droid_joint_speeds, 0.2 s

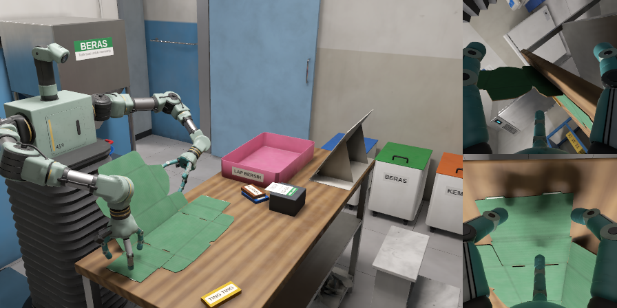R joints 96 27 -115 69 -99 84 45, 607 -208 890, 0 3 -100, -86 52 2, 93, tips 0 -55 147, 46 27 147, -48 28 147. L joints 73 77 -107 94 -37 70 43, 382 300 891, 2 -92 -40, 1 40 -92, 142, tips 0 82 147, 71 -41 147, -71 -41 146. Torso joints 361. Base. Camera 1439 -922 1664, -49 79 -38, 85 53 1

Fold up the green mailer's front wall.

[0.12, 0.35, 0.07, 0.60, -0.05, -0.06, 0.62, 0.40, 0.000, 0.021, 0.000, 0.000, 0.000, 0.000, 0.000, 0.000, 0.000, 0.69, 0.00, 0.02, 0.22, -1.00, 0.01, 1.07, 0.00, 0.000, 0.000, 0.000, 0.000, 0.000, 0.000, 0.000, 0.000, 0.000, 0.000, 0.000, 0.000, 0.00]
